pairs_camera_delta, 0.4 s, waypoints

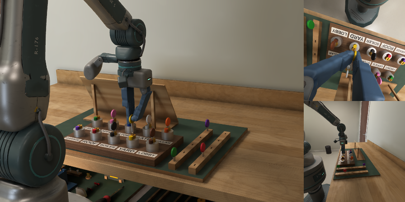R -55 52 1131, 3 95 31, -87 -12 48, 4. Camera 498, -5 -95 -30

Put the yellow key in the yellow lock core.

position x=+0 y=+3 z=+1 grip=-4
